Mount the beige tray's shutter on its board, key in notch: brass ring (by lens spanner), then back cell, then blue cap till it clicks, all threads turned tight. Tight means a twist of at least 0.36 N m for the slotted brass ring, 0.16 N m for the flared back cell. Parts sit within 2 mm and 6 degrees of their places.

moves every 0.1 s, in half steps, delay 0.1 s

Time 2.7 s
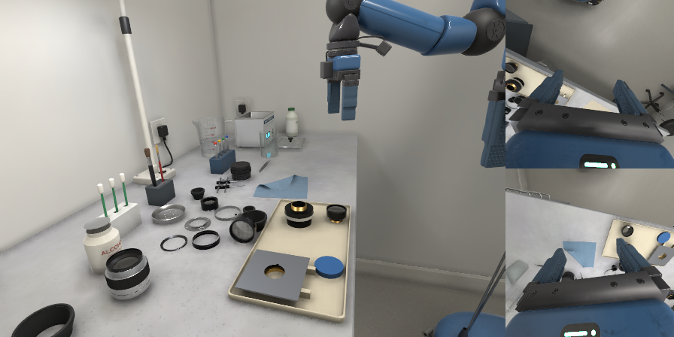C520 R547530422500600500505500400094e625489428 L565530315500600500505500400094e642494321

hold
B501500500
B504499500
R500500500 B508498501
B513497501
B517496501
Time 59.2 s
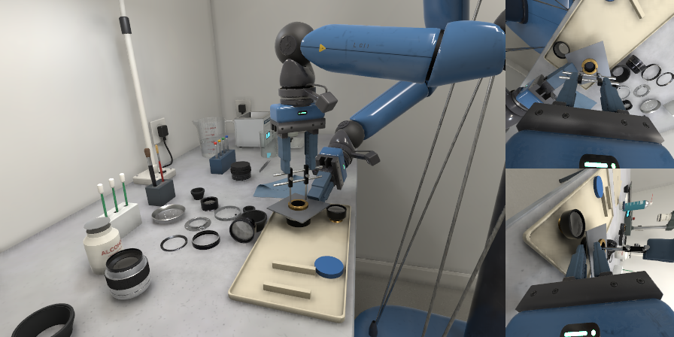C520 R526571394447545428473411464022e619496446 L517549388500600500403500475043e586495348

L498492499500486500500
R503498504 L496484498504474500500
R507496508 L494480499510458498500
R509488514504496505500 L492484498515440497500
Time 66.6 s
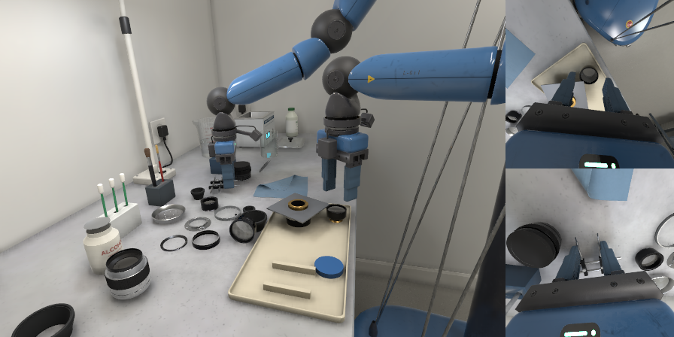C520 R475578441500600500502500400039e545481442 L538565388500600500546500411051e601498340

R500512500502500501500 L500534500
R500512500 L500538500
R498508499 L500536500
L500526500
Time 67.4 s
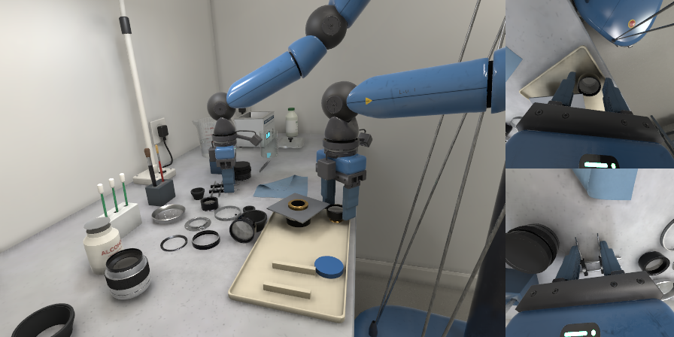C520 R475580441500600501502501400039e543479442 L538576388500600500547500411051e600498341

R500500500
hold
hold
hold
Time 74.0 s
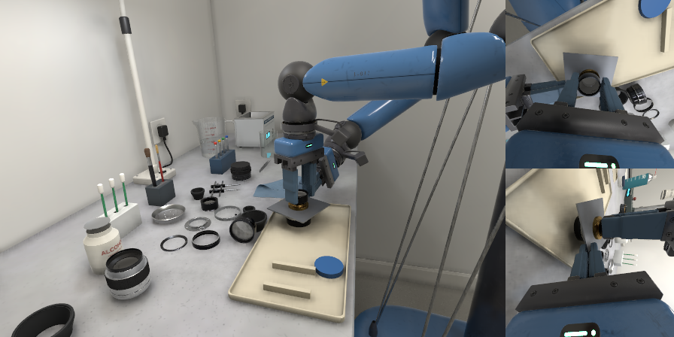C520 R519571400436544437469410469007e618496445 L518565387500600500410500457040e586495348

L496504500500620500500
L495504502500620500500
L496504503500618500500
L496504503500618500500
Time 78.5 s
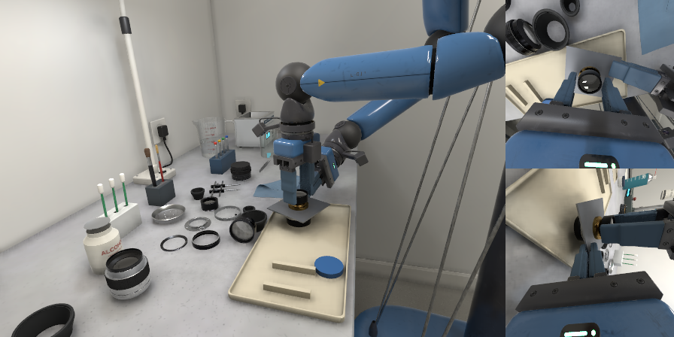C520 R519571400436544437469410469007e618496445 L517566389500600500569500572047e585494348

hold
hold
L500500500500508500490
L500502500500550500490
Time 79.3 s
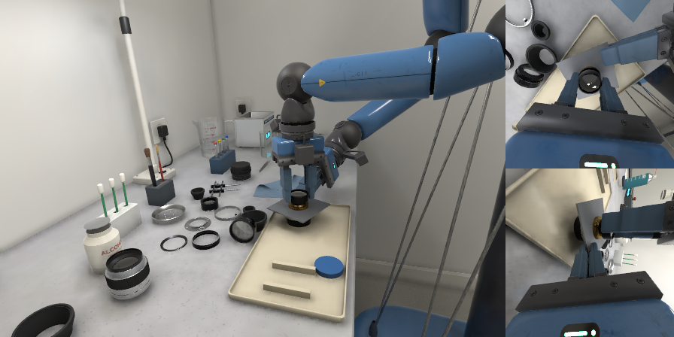C520 R519571400436544437469410469007e618496445 L517566389500600500600500499040e585494348

L502504501500618500500
L502504501500618500500
L502504501498618499500
L502504501498616499500
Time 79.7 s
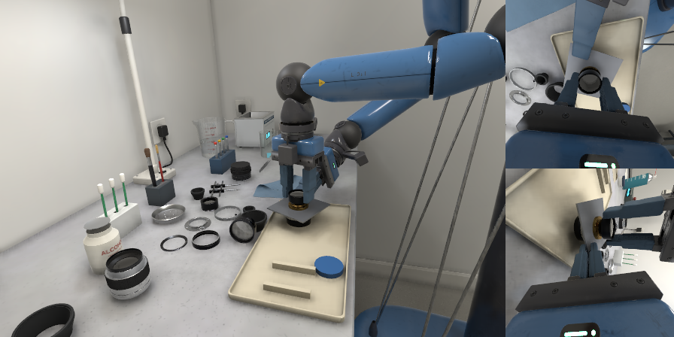C520 R519571400436544437469410469007e619496445 L517566389500600500562500421040e585494348

L502504501500618500500
L502504501500618500500
L503504499500618500500
L503504499500618500500
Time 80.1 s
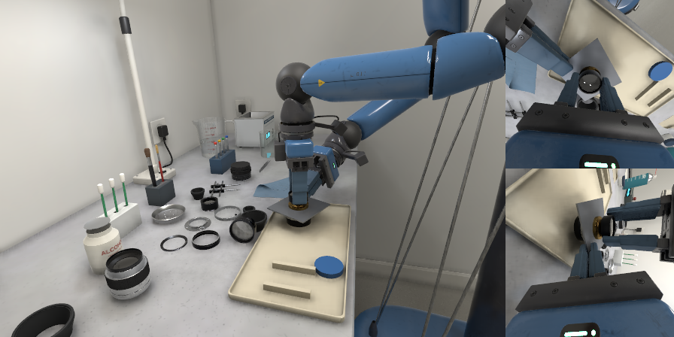C520 R519571400436544437469410469007e619496445 L517566389500600500477500403040e585494348

L503504499498618499500
L503504499498618499500
L501504498500618500500
L501504498500618500500
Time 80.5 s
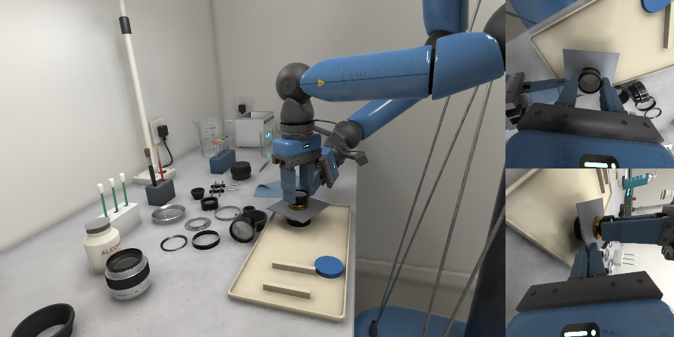C520 R519571400436544437469410469007e618496445 L517566389500600500410500457040e585494348

L501504498499618502500
L501504498499618502500
L501502498500618500500
L501502498500618500500
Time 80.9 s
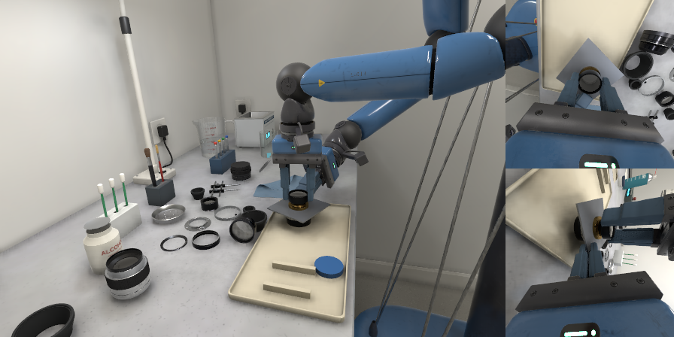C520 R519571400436544437469410469007e618496445 L517566389500600500410500545040e585494348

L501502498499616502500
L500502500500616500500
L498502499500616500500
L498502499500618500500
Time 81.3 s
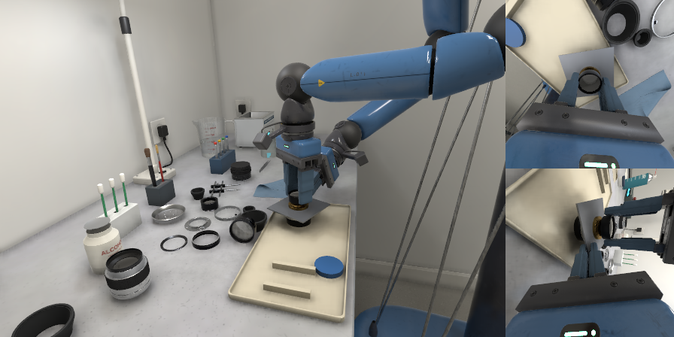C520 R519571400436544437469410469007e618496445 L517566389500600500479500598040e585494348

L500502500500610500510
L500502500500566500508
L500502500500522500500
hold
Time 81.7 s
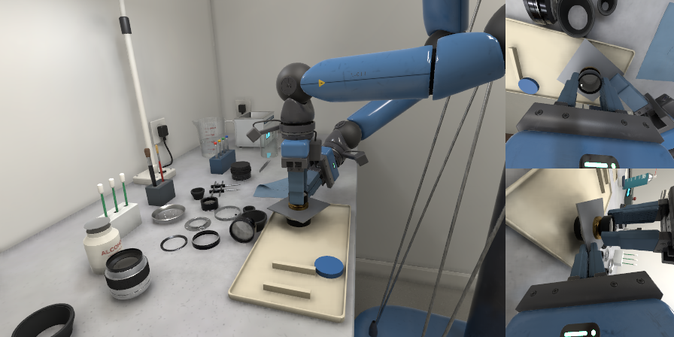C520 R519571400436544437469410469007e619496445 L517566389500600500531500595040e585494348

hold
hold
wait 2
L497498501502450501500
L497498501502400501500
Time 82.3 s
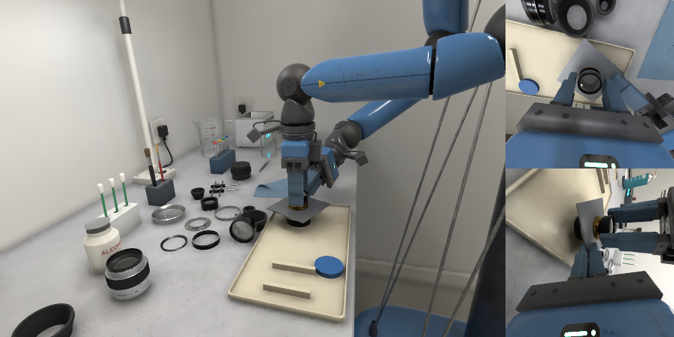C520 R519571400436544437469410469007e619496445 L517566389500600500525500597048e585494348

L500500500500384500500
L500500500500384500500
L500500500500384500500
L500500500500384500500
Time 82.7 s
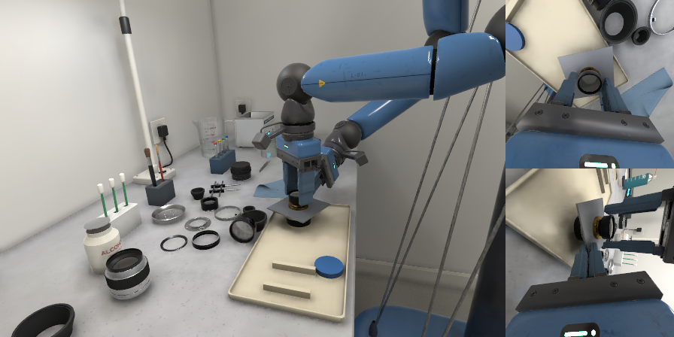C520 R519571400436544437469410469007e619496445 L517566389499600500442499581048e585494348

L500500500500384500500
L498500499501384498500
L498500499501384498500
L500500500500382500500
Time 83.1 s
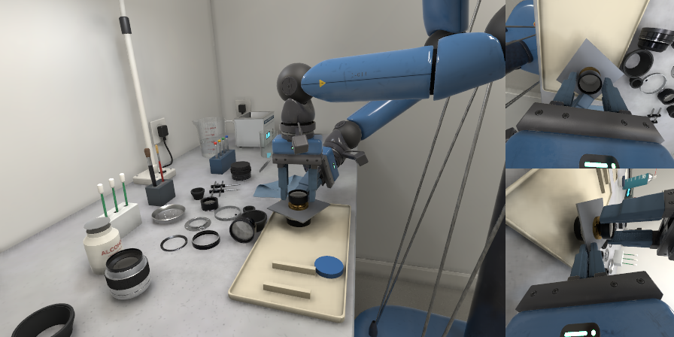C520 R519571400436544437469410469007e619496445 L517566389500600500400500505048e585494348

L500500500500384500500
L500498500500384500500
L500498500500382500500
L500500500500384500500
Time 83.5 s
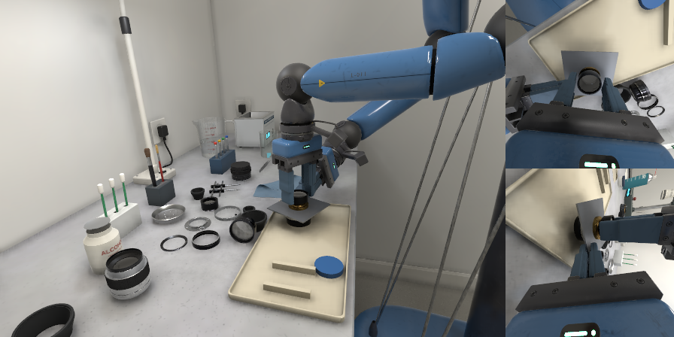C520 R519571400436544437469410469007e619496445 L517566389500600500434500425048e585494348

L500502500500384500500
L500500500500384500500
L500500500501382498500
L500500500500382500500
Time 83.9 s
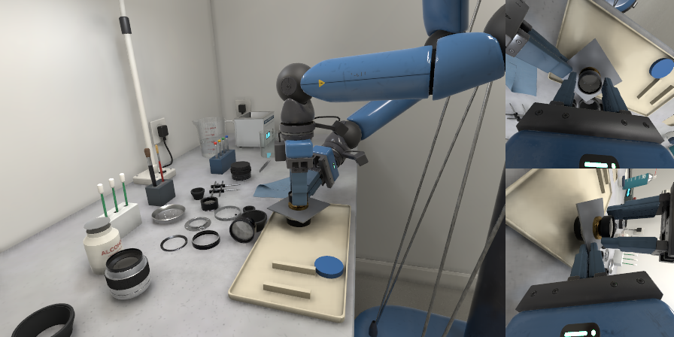C520 R519571400436544437469410469007e619496445 L517566389500600500517500401048e584494349

L500500500500384500500
L500500500500384500500
L498500499500384500500
L500498500500384500500
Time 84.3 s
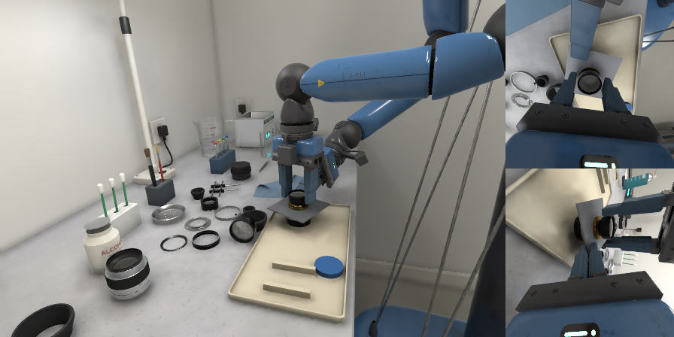C520 R519571400436544437469410469007e619496445 L517566389500600500588499452048e584494349

L500498500500384500500
L500500500500382500500
L499500502500384500500
L500500500500392500481
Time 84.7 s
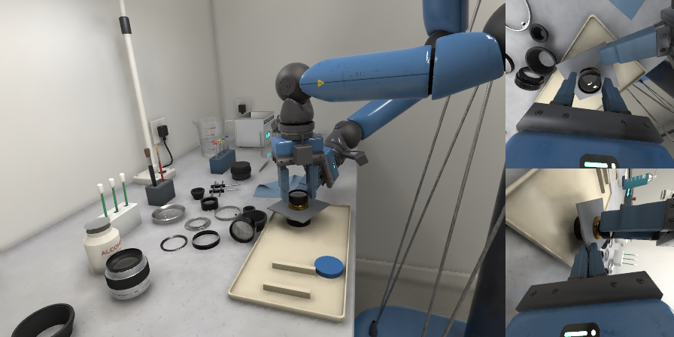C520 R519571400436544437469410469007e619496445 L517566389501600500592499538048e584494349

L500500500500432500500
hold
hold
L500500500500500500500
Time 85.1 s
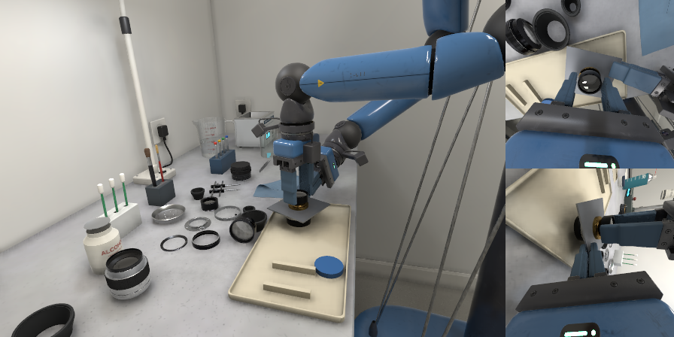C520 R519571400436544437469410469007e619496445 L517566389500600500569500572041e584494348

hold
L500500500500508500490
L500502500500550500500
L500504500500594500500
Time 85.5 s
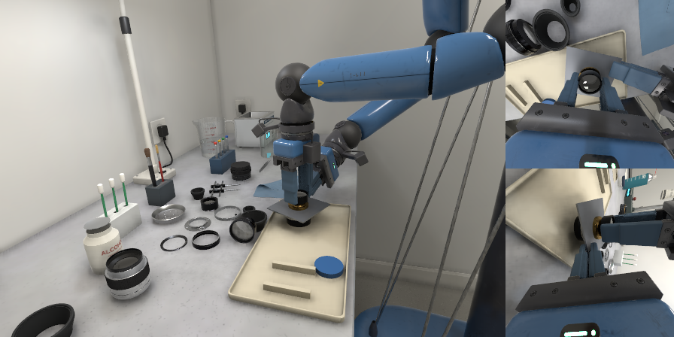C520 R519571400436544437469410469007e618496445 L517566389500600500575499567040e584494348

L500504500500614500500
L500504500500618500500
L500504500500618500500
L500504500500618500500
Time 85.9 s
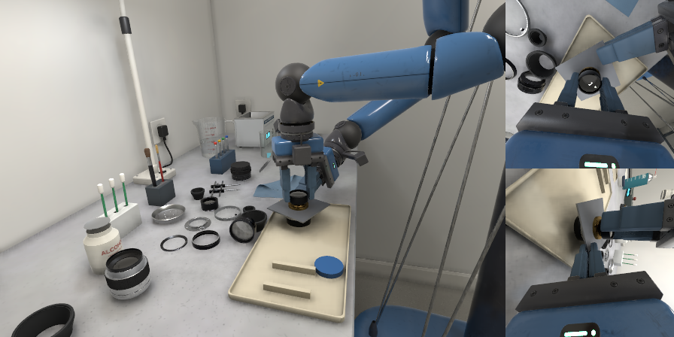C520 R519571400436544437469410469007e618496445 L517566389500600500599500488040e584494349

L500504500500618500500
L500504500500618500500
L500504500500618500500
L500504500500618500500
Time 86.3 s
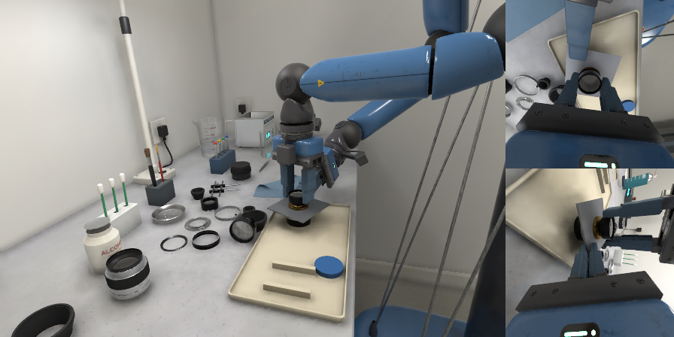C520 R519571400436544437469410469007e618496445 L517566389500600500553500415040e584494349

L500504500500618500500
L500504500500618500500
L500504500500618500500
L500504500500618500500
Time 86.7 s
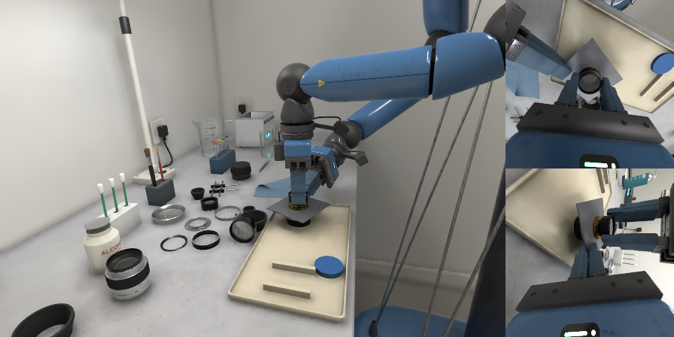C520 R519571400436544437469410469007e618496445 L517566389500600500466500406040e585494349

L500504500500618500500
L500504500500618500500
L500504500500618500500
L500504500500618500500
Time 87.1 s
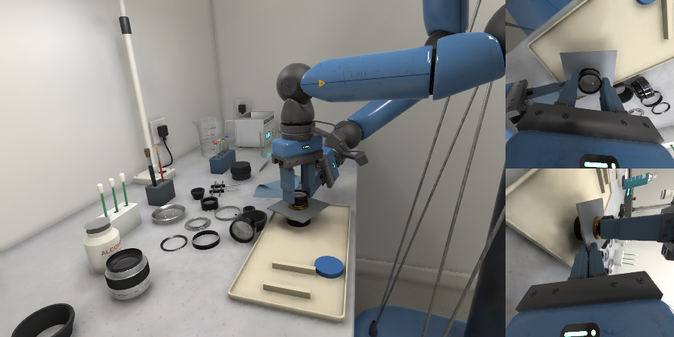C520 R519571400436544437469410469007e618496445 L517566389500600500405500468040e585494348

L500504500500618500500
L500502500500618500500
L500502500500618500500
L500502500500616500500
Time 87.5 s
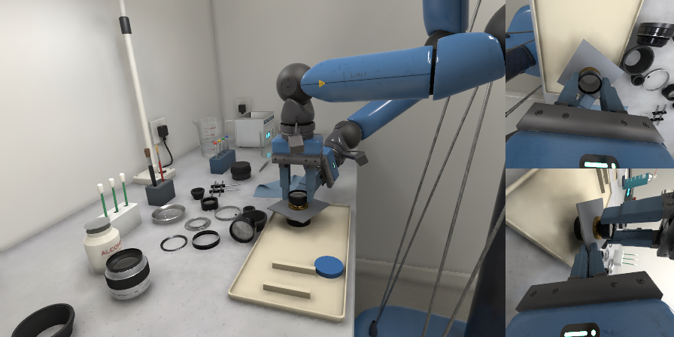C520 R519571400436544437469410469007e619496445 L517566389500600500416500555040e585494348

L500502500500616500500
L500502500500616500500
L500502500500616500500
L500502500500610500510
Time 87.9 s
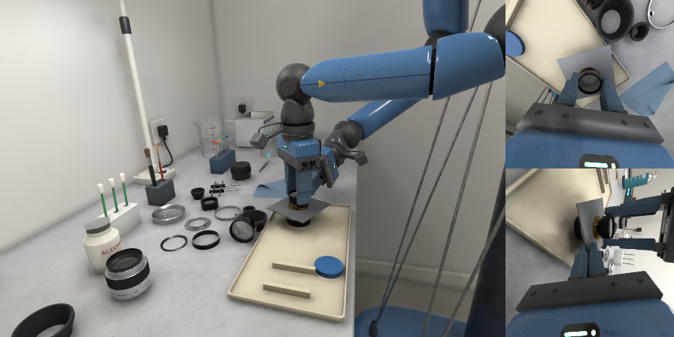C520 R519571400436544437469410469007e619496445 L517566389500600500490500599040e585494348

L500502500500568500508
hold
L500502500500504500500
hold
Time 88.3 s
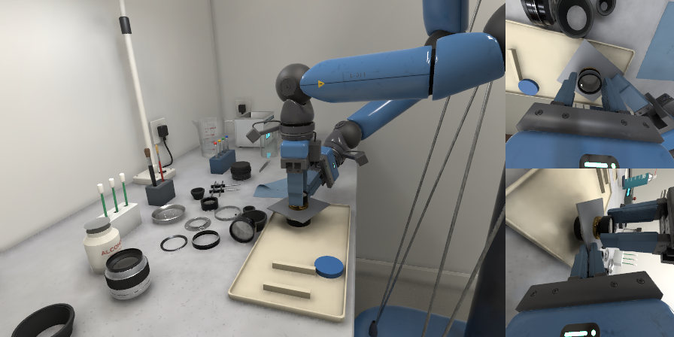C520 R519571400436544437469410469007e619496445 L517566389500600500531500595050e584494348

hold
hold
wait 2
L498500499500454500500
L498498499500410500500
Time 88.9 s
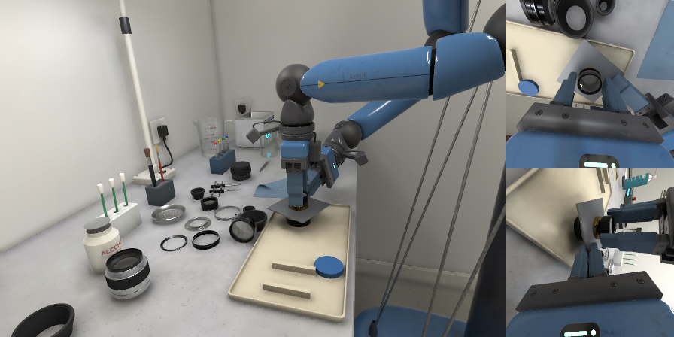C520 R519571400436544437469410469007e619496445 L517566389500600500526500596048e584494348

L500498500500398500500
L500500500500398500500
L500500500500398500500
L500500500500396500500
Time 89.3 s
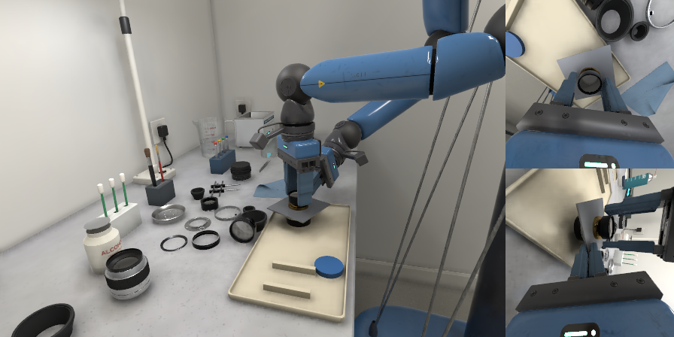C520 R519571400436544437469410469007e619496445 L517566389500600500451500587048e585494348

L500500500500396500500
L500500500500398500500
L500500500500398500500
L500500500500404500481
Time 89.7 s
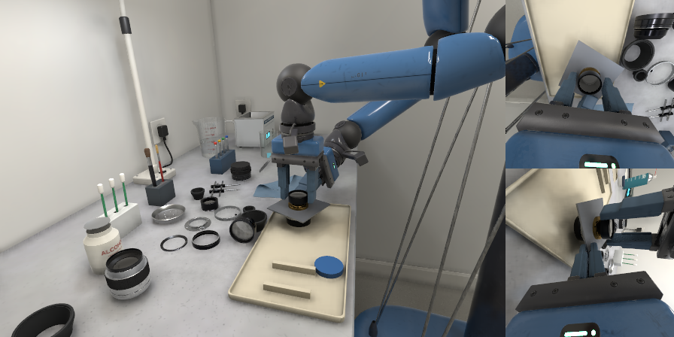C520 R519571400436544437469410469007e619496445 L517566389499600500403499526048e585494348

L500500500500440500500
hold
hold
hold
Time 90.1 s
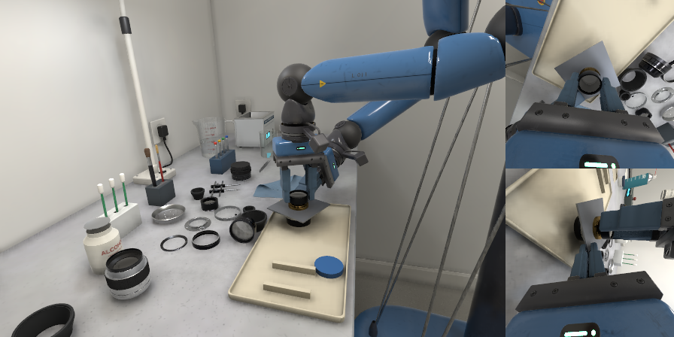C520 R519571400436544437469410469007e619496445 L517566389499600500401499490040e585494348

hold
L500500500500506500490
L500500500500542500500
L500502500498580499500
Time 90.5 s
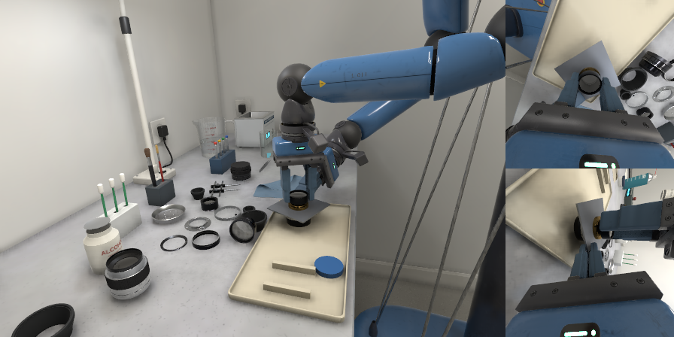C520 R519571400436544437469410469007e619496445 L517566389499600500400499504040e585494348

L500502500498594499500
L500502500500596500500
L500502500500598500500
L500502500500594500500
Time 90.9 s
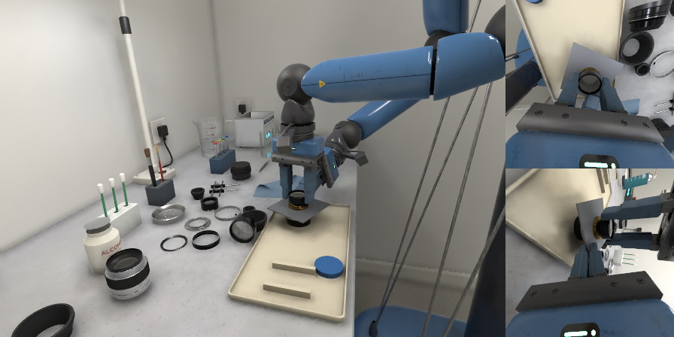C520 R519571400436544437469410469007e619496445 L517566389499600500429499570040e585494348

L500502500498566499500
L500502500498538499500
L500502500500528500500
L500502500500524500500
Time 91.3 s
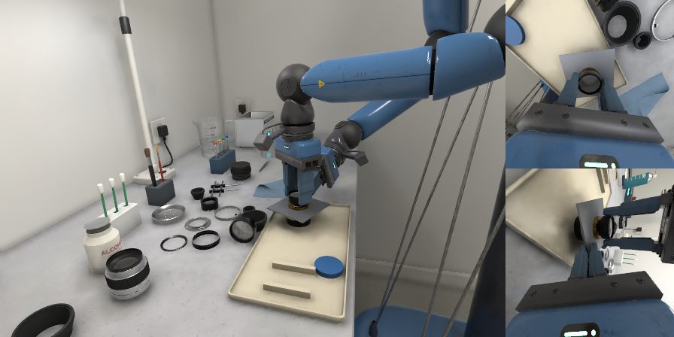C520 R519571400436544437468410469007e619496445 L517566389500600500459499591040e585494348

L500502500500524500500
L500502500498526499500
L500502500498526499500
L500502500500522500500
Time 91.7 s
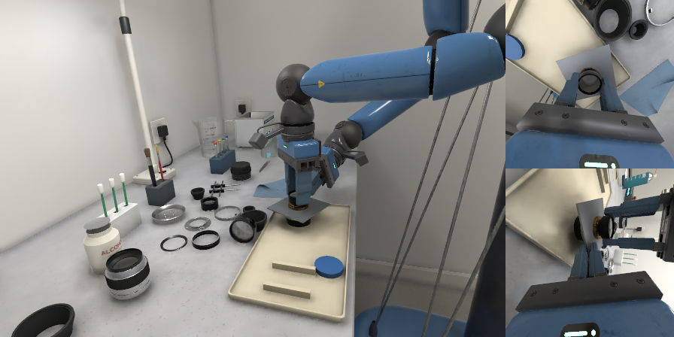C520 R519571400436544437468410469007e619496445 L517566389500600500476500597040e584494348

L503502499500516500500
hold
R497504501503498499500
hold
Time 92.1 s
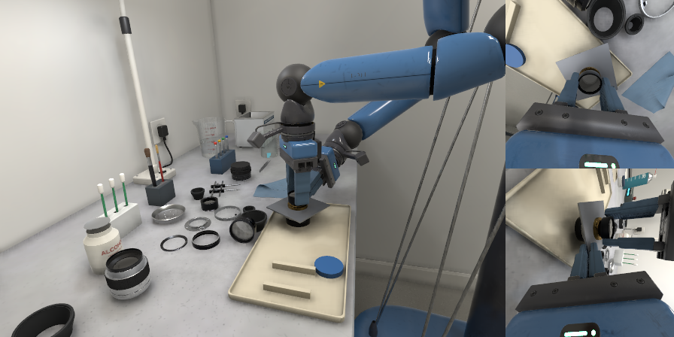C520 R519571400436544437468410469007e619496445 L517566389499600500481499598040e585494348

hold
R497502501503498499515 L501502498498502499512
R497500501 L501500498
L501494498
R499500502 L501484498
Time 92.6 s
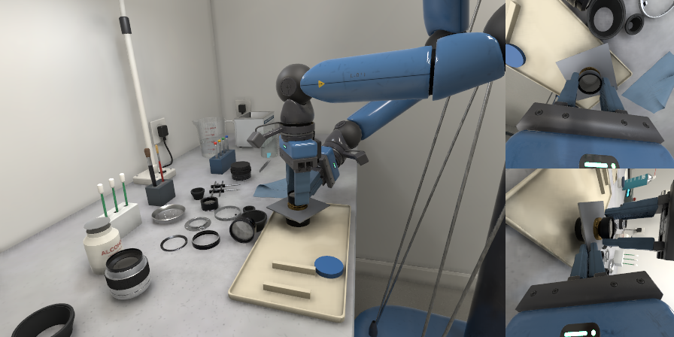C520 R519571400437544436468410469007e619496445 L517566389500600500481500598041e585494348

R503498504503500499500 L502470496500496500500
R509494509503500499500 L504464493500486500504
R517486524507500495500 L504466484500468500500
R522476540513500488500 L503472472500450500500
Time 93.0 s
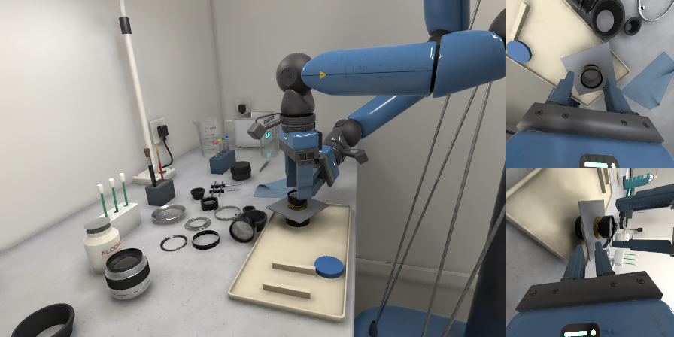C520 R520571402437546437467411467022e622495444 L517560388500600500474500596056e587495347

R522468549519500481500 L507486461500432500500
R518468557524500474500 L508498454500418500500
R514474552523500476500 L508504450501408498500
R508480538519500481500 L508506446501402498500
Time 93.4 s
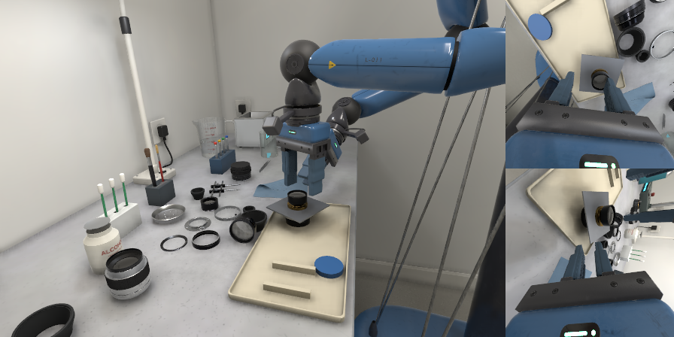C520 R525564414446564446455423455022e629492440 L519557379500600500427499568056e591496343

R503490520513500488500 L508508446498400499500
R499496506 L509508446498400499500
L509508446500400500500
L509506446500400500500
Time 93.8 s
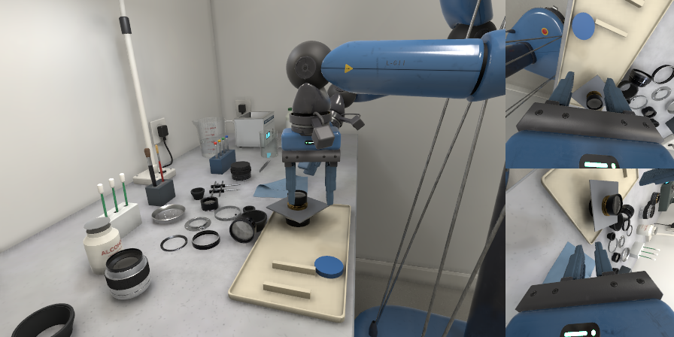C520 R525562418451572451449431449022e629492440 L521559366500600500400500497056e596497339

R500500500 L509506446498400499500
L508506446498402499500
L508506450500410500500
L508506459500422500500
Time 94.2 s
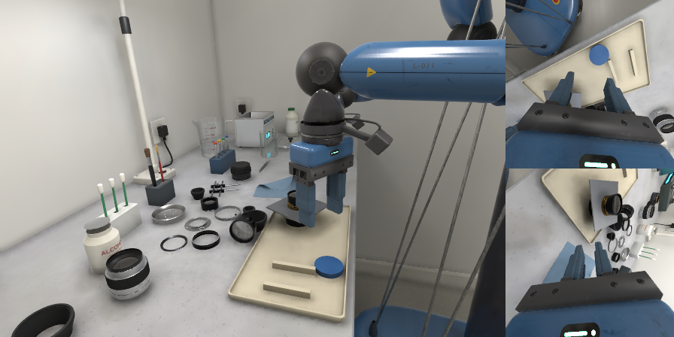C520 R526562418451572451449430449022e629492440 L523560354500600500429500429056e601498336

L506504471498444499500
L503502481498464499500
L500500491500482500500
L499500497
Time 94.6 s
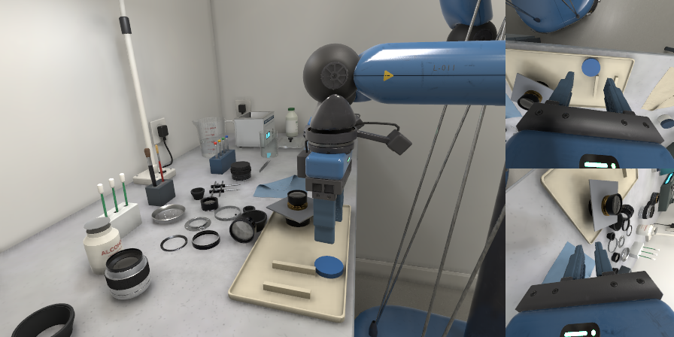C520 R525562418451572451449430449022e629492440 L524561348501600500461500408056e602498336

L500500500499500502500
hold
hold
L500508500
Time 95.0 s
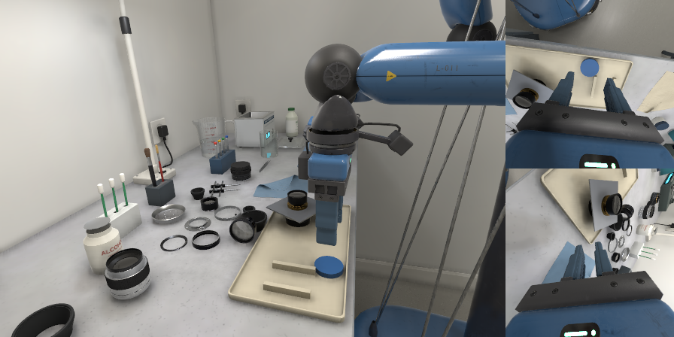C520 R525562418451572451449430449022e629492440 L524561348500600500462500407056e603498336

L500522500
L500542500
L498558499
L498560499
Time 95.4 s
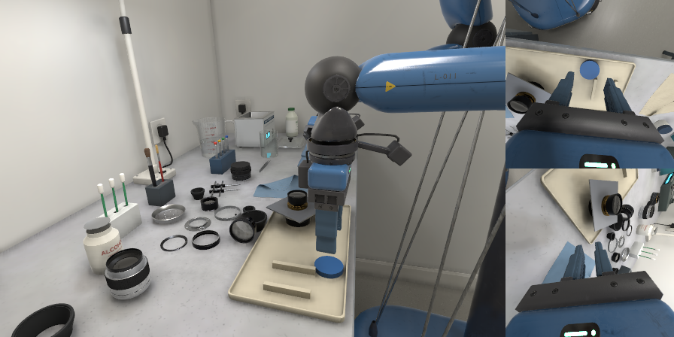C520 R525562418451572451449430449022e629492440 L524568348500600500462500408056e601498336

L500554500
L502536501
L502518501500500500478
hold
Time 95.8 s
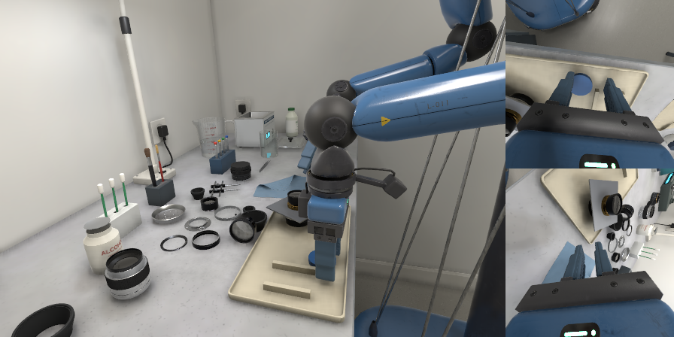C520 R526562418451572451449430449022e629492440 L523577348500600500462500408056e599498336

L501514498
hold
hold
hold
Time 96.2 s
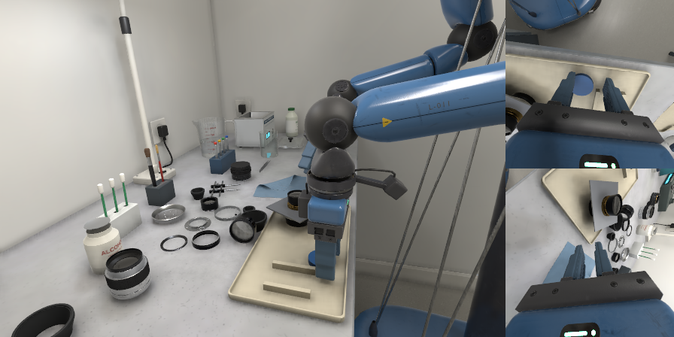C520 R526562418450572451449430449022e629492440 L523577349500600502462502408038e599498336

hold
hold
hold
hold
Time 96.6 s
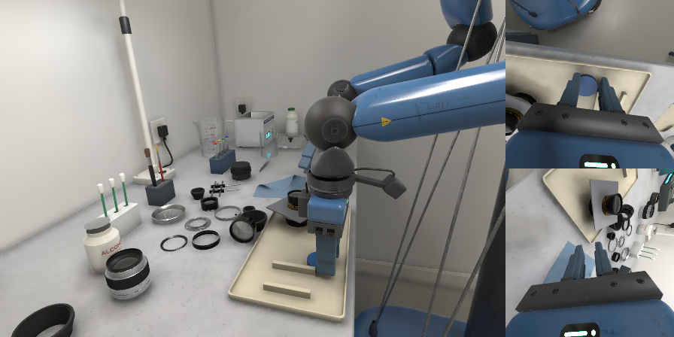C520 R526562418450572451449430449022e629492440 L523577349500600502462502408036e599498336

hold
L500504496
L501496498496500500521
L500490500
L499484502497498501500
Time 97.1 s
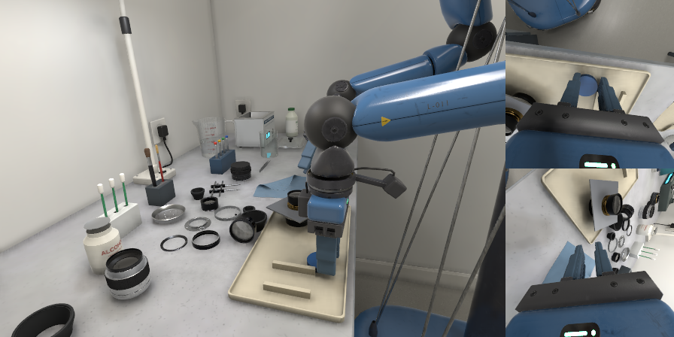C520 R525562418451572451449430449022e629493440 L523577349500600500462501408034e600498336

L500484504499486502500
L499488506500472500500
L497492510500458500500
L496492512500450500500
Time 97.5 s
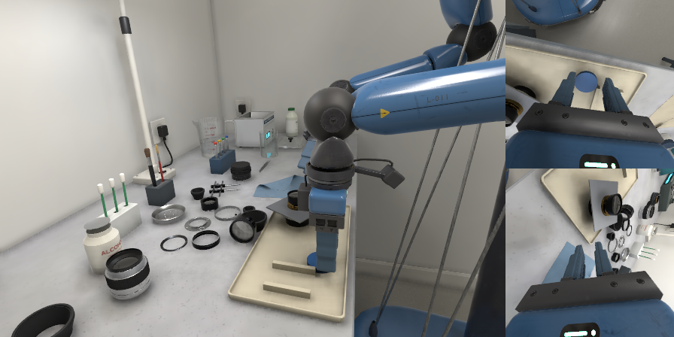C520 R526562418451572451449430449022e629492440 L523574350500600500476500403057e600498336

L495494509500458500500
L497496505500472500500
L499498502500486500500
hold
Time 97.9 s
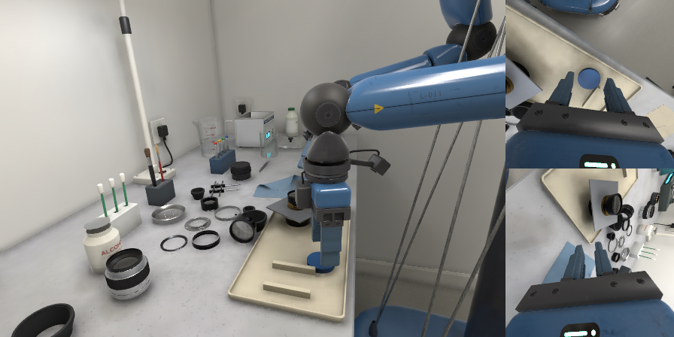C520 R525562418451572451449430449022e629492440 L522573352500600500504500400057e599498337

hold
L500508500
L500516500
L500522500
